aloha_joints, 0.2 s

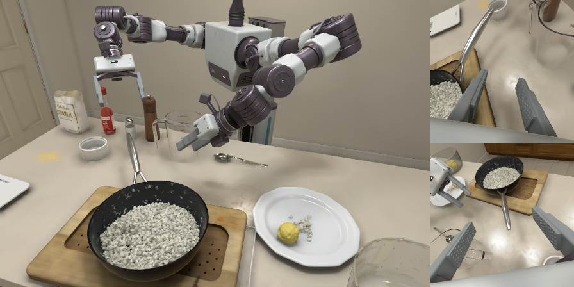R joints 99 -5 -73 53 -58 17 -106, 603 254 234, 9 79 -60, 99 -12 -1, 104. L joints -1 113 -19 101 -16 39 -136, 487 438 139, 49 -55 -68, -87 -26 -42, 50. Torso joints 700. Camera 747 1030 544, -44 -73 -52, -87 50 3
[-0.022, 1.969, -0.330, 1.765, -0.280, 0.688, -2.370, 0.48, 1.728, -0.089, -1.282, 0.931, -1.005, 0.299, -1.843, 1.00, 0.700]

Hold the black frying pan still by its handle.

[-0.319, 1.980, -0.055, 1.598, -0.196, 0.768, -2.457, 0.48, 1.728, -0.088, -1.282, 0.932, -1.005, 0.300, -1.843, 1.00, 0.700]
